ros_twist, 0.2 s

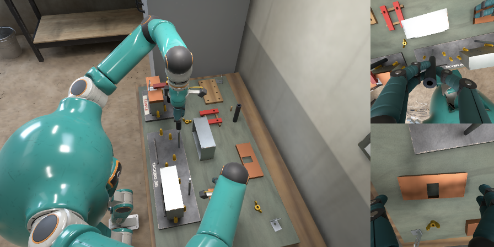R 512 -140 55, 1 1 -100, 1 100 1, 126, tips 0 -94 133, 12 91 135, -12 92 135. L 391 121 230, -1 3 -100, -18 -98 -3, 8, tips 0 13 145, 12 -12 146, -12 -12 146. Base. Camera 350 -397 854, 8 61 -79, 99 -11 1

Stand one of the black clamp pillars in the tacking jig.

right_twist: {linear: {x: 0.000, y: 0.000, z: 0.000}, angular: {x: 0.00, y: 0.00, z: 0.00}}
right_gripper: {position: 0.126}
right_thumb: {thumb_x: 0.000, thumb_y: 0.000, thumb_z: 0.000}
right_index: {index_x: 0.000, index_y: 0.000, index_z: 0.000}
right_middle: {middle_x: 0.000, middle_y: 0.000, middle_z: 0.000}
left_twist: {linear: {x: 0.000, y: -0.002, z: -0.027}, angular: {x: 0.00, y: 0.00, z: 0.00}}
left_gripper: {position: 0.000}
left_thumb: {thumb_x: 0.000, thumb_y: 0.000, thumb_z: 0.000}
left_index: {index_x: 0.000, index_y: 0.000, index_z: 0.000}
left_middle: {middle_x: 0.000, middle_y: 0.000, middle_z: 0.000}
cmd_vel: {linear: {x: 0.000, y: 0.000}, angular: {z: 0.00}}
